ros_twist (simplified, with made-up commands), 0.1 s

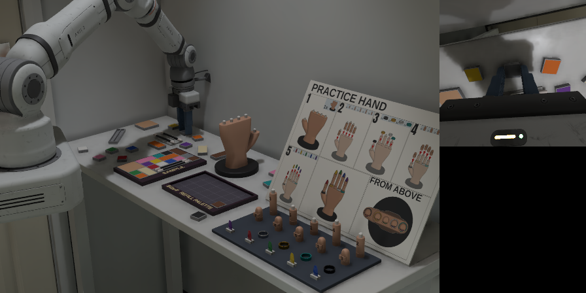R 565 440 18, 0 1 -100, 21 -98 -1, 27. Base. Camera -34 -1532 737, 31 88 -35, 94 -35 -4

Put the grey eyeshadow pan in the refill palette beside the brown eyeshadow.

twist: {linear: {x: -0.012, y: -0.023, z: 0.064}, angular: {x: 0.00, y: 0.00, z: 0.00}}
gripper: {position: 0.025}
cmd_vel: {linear: {x: 0.000, y: 0.000}, angular: {z: 0.00}}
